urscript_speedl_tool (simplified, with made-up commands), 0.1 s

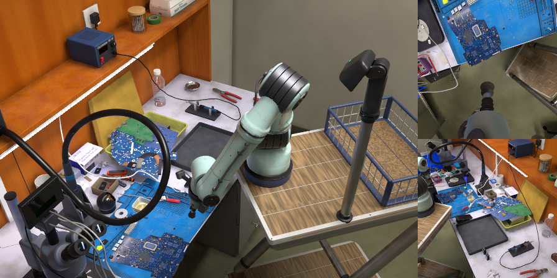R -76 1130 1009, -24 97 3, 56 11 82, 40. Camera 1356, -1 63 78, 100 2 0

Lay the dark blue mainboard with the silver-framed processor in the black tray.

speedl(in_tool([0.022, -0.054, 0.072, 0.12, 0.60, -0.32]), a=5)
rq_move(0)
